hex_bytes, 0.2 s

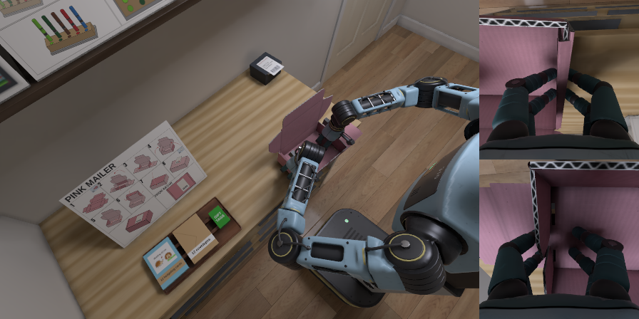R 296 953 555, -3 100 7, -77 2 -64, 35, tips 19 -25 131, 19 27 131, -19 23 130, -19 -26 131. L 130 935 423, -17 97 19, -77 -1 -64, 6, tips 18 13 128, 19 -10 128, -19 -11 128, -19 12 129. Base. Camera 1774, -7 89 45, 100 8 0

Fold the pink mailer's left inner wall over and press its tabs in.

7DB7D582A86F8907F5B1880080080080080080080080F8058008008007B28087FF8035C27FDFFF8007EE7F08008077F18008008008007F77F2800800800
